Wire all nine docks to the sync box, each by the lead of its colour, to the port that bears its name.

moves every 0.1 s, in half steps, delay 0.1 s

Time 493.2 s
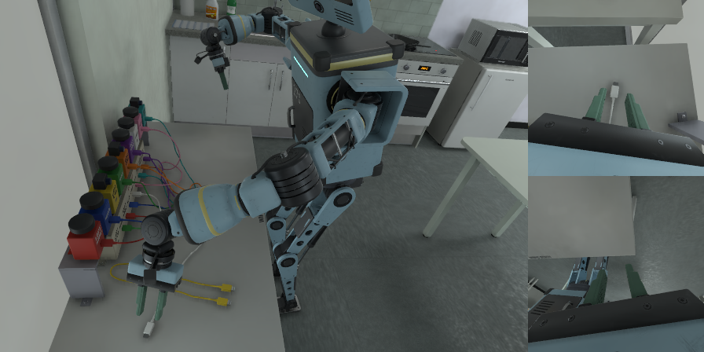C538 R478650591536591478490527596034e522587644 L458688346492588453402501518034e528598376

hold
hold
hold
L499518494498496500500
L500536488496494501500
L501542490498496500500
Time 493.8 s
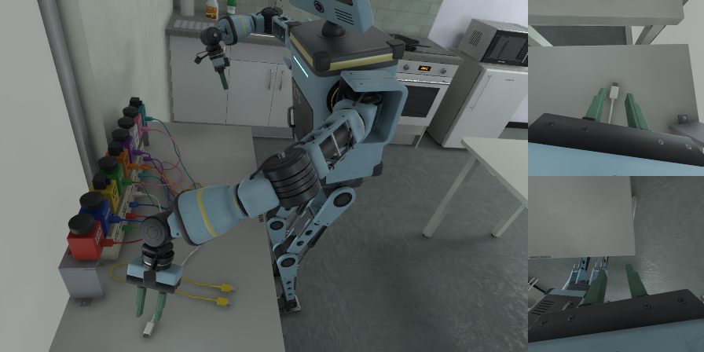C538 R478650591536591478490527596034e522586644 L458690346493587452401501516034e527600377

L499534494500498500500
L500528498500498500500
L500524502
L500514500
hold
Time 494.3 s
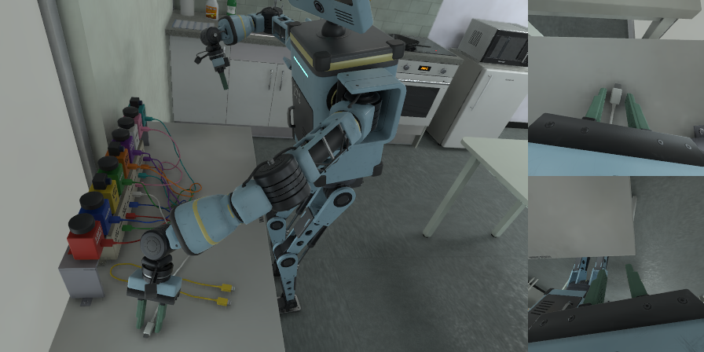C538 R478650591536591478490527596034e522587644 L458699344494587451401501514034e524606381

hold
L500504500500500500466
hold
hold
hold
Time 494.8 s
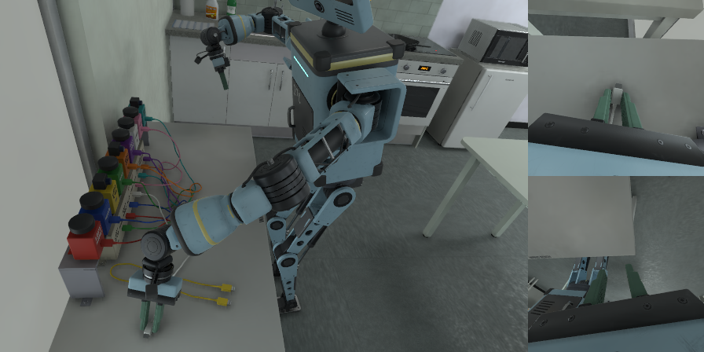C538 R478650591536591478490527596034e522587644 L459699344494587451401501514016e524607381

hold
hold
L498476500
L498448502500502500500e510458482
L504426514500504500500e523444475
L511422533500506500500e538454466
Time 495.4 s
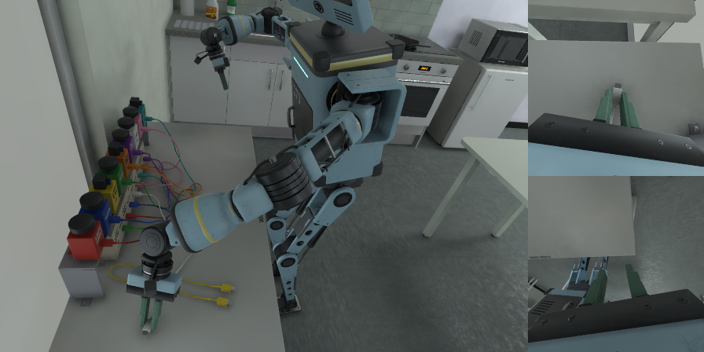C538 R478650591536591478490527596034e522587644 L458694344494587450401501514015e525602379

L516424552500512500500e546458465
L518432570500518498500
L514434583500520498500
L511446591500522498500
L500458599500524500500
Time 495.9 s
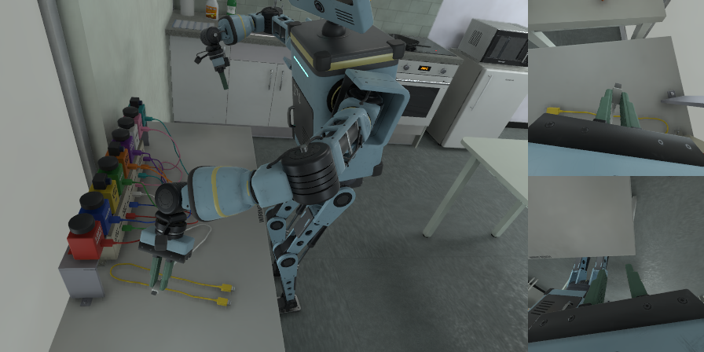C538 R478650591536591478490527596034e522586644 L462674360487586451404501527015e536590371

L490472602502526500500
L481484606502528500500
L477494606500528498500e459490524
L475500609500528498500e452492531
L477500608500528500500e452496533
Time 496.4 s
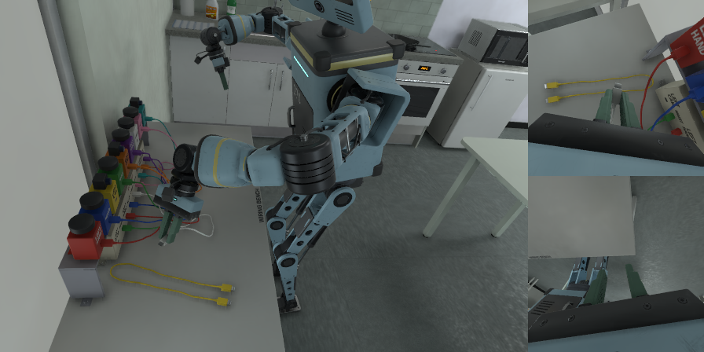C538 R478650591536591478490527596034e522586644 L459666388476587456414501550015e531586373

L477500608500528500500e452498535
L479504608500528500500e451500539
L479500608500528500500
L481498608500528500500
L481498608502528500500
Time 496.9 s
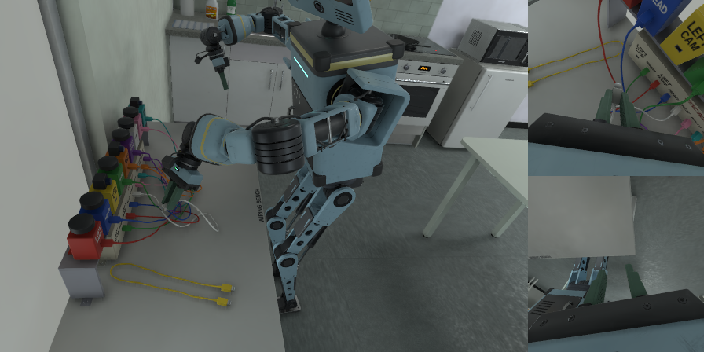C538 R478650591536591478490527596034e522586644 L453666418465586464430502571015e518585384

L479496608502528500500
L481496608500528500500
L481496608500528500500e456496563
L479496608500528500500
L479496606500528500500
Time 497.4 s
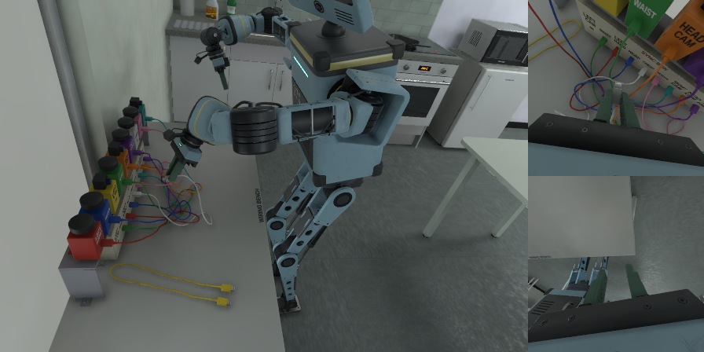C538 R478650591536591478490527596034e522587644 L449666448457587475452502588015e506586400

L477494606500528502500
L473492605500526502500
L469490605500526500500
L464488600500526500500
L450488576502522500500
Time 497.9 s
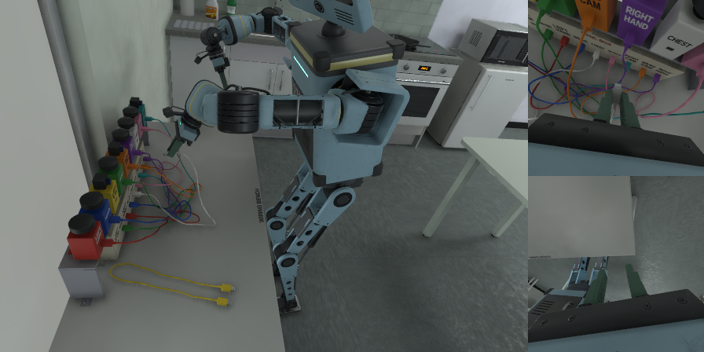C538 R478650591536591478490527596034e522586644 L442664478452587486476502597015e497587419

L436492547502516502500
L432496518
L439498499
L456498492
L475500495
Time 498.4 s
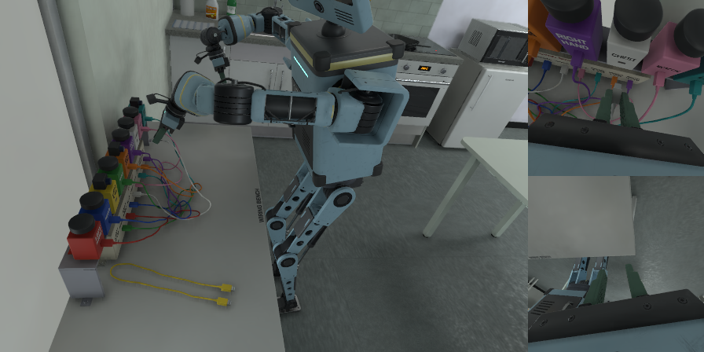C538 R478650591536591478490527596034e522586644 L426662489451587493487501599015e494590432

L490500497
L496500499
hold
hold
hold
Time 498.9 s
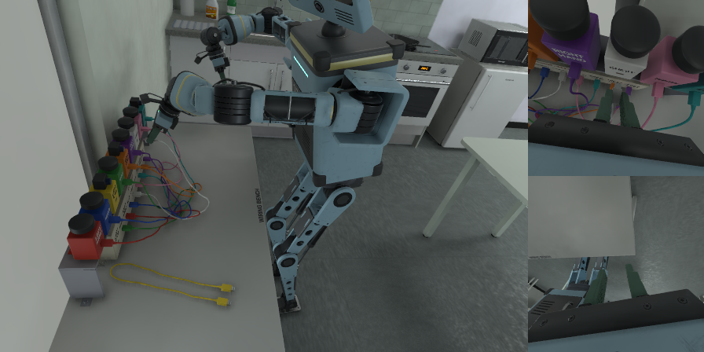C538 R478650591536591478490527596034e522586644 L423662489451587493487501599015e494591433

L490500497
L479500495500502500500
L475500495
L477500497
L479500497
